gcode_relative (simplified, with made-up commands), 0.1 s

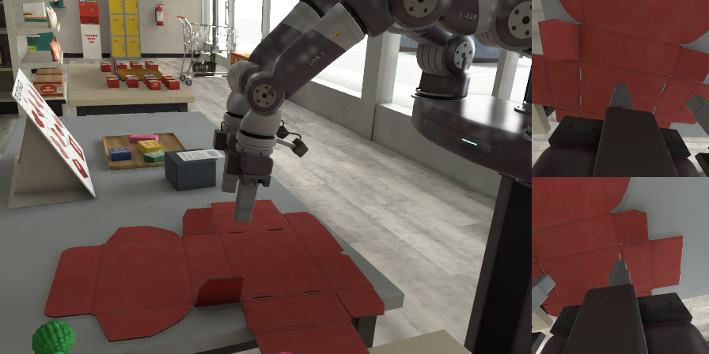R 600 -72 110, 15 0 -99, -1 -100 0, 0. L 600 71 111, 14 0 -99, -1 -100 0, 0. Base. Camera 762 841 472, -24 -91 -34, -97 24 4

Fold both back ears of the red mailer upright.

T1 G91 G1 X1.5 Y-4.9 Z-0.9
T2 G91 G1 X1.4 Y6.4 Z0.1 A0.0 B-0.2 C0.0 S0.0
